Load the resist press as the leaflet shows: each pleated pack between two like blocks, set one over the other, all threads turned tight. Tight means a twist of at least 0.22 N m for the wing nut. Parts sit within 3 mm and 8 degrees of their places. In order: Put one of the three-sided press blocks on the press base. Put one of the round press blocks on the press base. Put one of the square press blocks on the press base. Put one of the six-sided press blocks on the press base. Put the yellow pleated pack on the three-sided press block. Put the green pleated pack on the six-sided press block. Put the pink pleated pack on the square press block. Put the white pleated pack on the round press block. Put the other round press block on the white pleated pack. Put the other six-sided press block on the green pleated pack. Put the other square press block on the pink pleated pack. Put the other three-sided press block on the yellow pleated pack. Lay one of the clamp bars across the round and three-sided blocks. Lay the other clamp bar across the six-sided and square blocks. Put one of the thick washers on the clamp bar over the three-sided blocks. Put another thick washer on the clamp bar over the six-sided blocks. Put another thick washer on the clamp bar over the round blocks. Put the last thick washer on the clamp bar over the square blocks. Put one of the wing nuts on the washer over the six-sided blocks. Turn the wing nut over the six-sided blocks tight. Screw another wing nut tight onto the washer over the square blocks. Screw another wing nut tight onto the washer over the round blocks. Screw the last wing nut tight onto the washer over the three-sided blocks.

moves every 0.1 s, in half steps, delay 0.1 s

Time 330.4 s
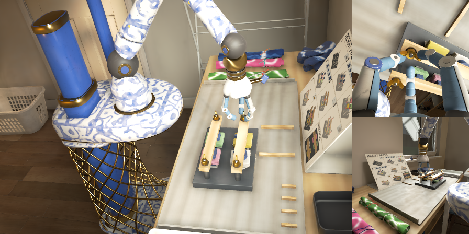C536 R524678486500600500457500410027t500481646i523510648m482510647e480568534

R502500501500512500500i490500497
Rt500495502i488500497
Ri487500497
R504498501500494500500t500490502i489502497m496502500
R504496499500466500500t500483501i494506496m492505500
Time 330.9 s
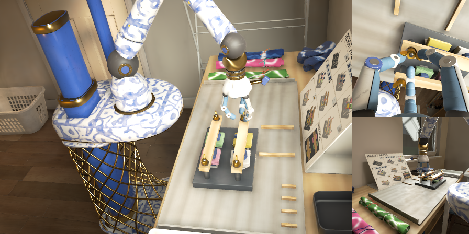C536 R524678486500600500454500411028t500480646i523510648m482511647e480568534

R504490499500446500500t500475501i501509497m487507500
R498474509500462500500t500470499i509512497m485509500
R492454523500486500500t500482499i518513499m484509500
R485434548500494500500t500492499i519508501m486508500
R480420570500494500500t500500501i514503502
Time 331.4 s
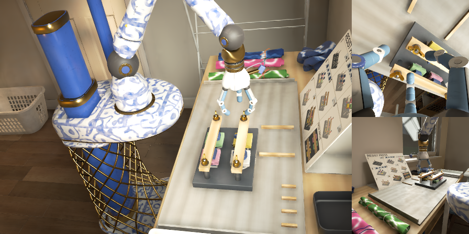C536 R523669491501600500480500402077t500448646i535526645m462522647e470562534

R477418581500494500500t500501501
R477430579501494502500t500501500i503499501
R482456561
R489480543501496502500
R496494522
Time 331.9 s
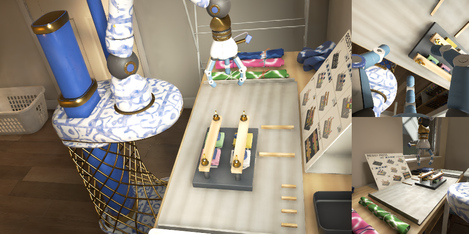C536 R518654509500600500485500401084t500450647i543525647m457525647e450554533

hold
hold
hold
hold
hold
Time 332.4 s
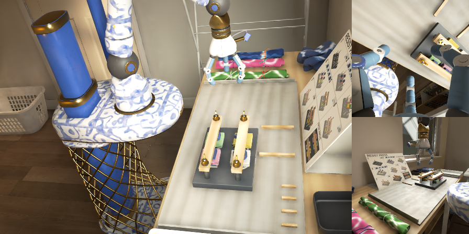C536 R518654510500600500486500401084t500450647i543525647m457525647e450554533

hold
hold
hold
hold
hold
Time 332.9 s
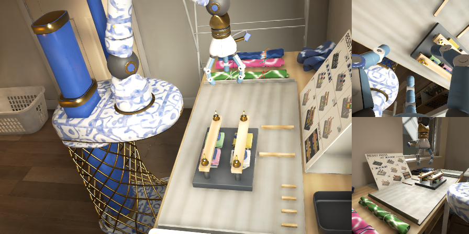C536 R518654510500600500486500401084t500450647i543525647m457525647e450554533

done
